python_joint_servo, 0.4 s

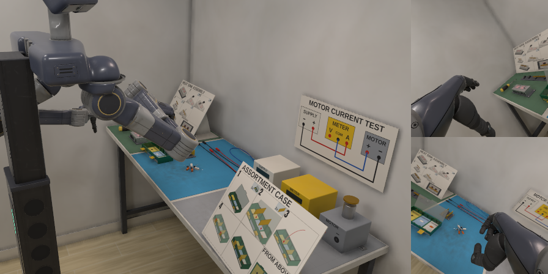R joints 1 55 -75 105 10 -96 84, 436 105 281, 17 22 -96, 98 1 17, 13, tips 17 27 106, 18 66 108, 6 43 74, -10 40 66, -21 39 60. L joints -5 -54 18 131 -68 -48 99, 257 442 229, 39 51 -76, -35 -69 -64, 96, tips 15 12 123, 21 -106 124, 4 -106 125, -13 -107 122, -28 -104 102. Torso joints 699. Base. Camera -248 -1204 811, 53 77 -36, 83 -55 4
right.servo_j([0.016, 0.961, -1.309, 1.833, 0.178, -1.671, 1.469])
right.gripper.move(0.013)
right.move_thumb(0.017, 0.027, 0.106)
right.move_index(0.018, 0.066, 0.108)
right.move_middle(0.006, 0.043, 0.074)
right.move_ring(-0.010, 0.040, 0.066)
right.move_little(-0.021, 0.039, 0.060)
left.servo_j([-0.092, -0.936, 0.306, 2.278, -1.192, -0.845, 1.728])
left.gripper.move(0.096)
left.move_thumb(0.015, 0.012, 0.123)
left.move_index(0.021, -0.106, 0.124)
left.move_middle(0.004, -0.106, 0.125)
left.move_ring(-0.013, -0.107, 0.122)
left.move_little(-0.028, -0.104, 0.102)
torso.move(0.699)
base.move(0.000, 0.000, 0.000)

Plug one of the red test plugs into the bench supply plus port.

right.servo_j([-0.190, 0.963, -1.328, 1.646, 0.081, -1.621, 1.591])
right.move_index(0.017, 0.066, 0.108)
right.move_middle(0.006, 0.044, 0.074)
right.move_little(-0.021, 0.038, 0.059)
left.servo_j([-0.093, -0.936, 0.307, 2.280, -1.189, -0.845, 1.724])
